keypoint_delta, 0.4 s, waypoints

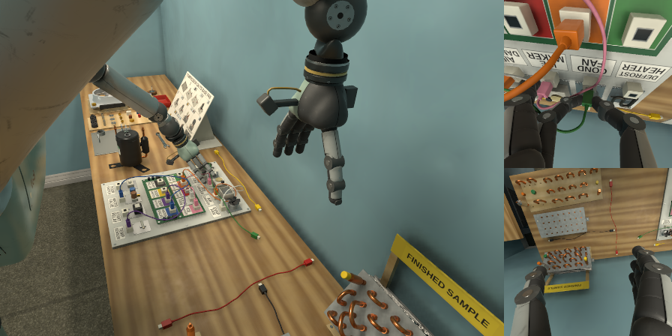R 108 285 466, 0 100 0, -38 0 93, 126, tips 0 -75 145, 23 74 147, 0 74 147, -23 74 147. L -169 747 1177, 49 86 12, -41 10 91, 8, tips 0 13 142, 23 -78 145, 0 -13 146, -23 -87 141. Base. Camera 807, 3 53 85, 100 -5 0

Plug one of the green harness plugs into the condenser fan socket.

R501500501499501499499501499 L499513500502500491496501505t500461472i500500500m500555446r500498499 B500500500
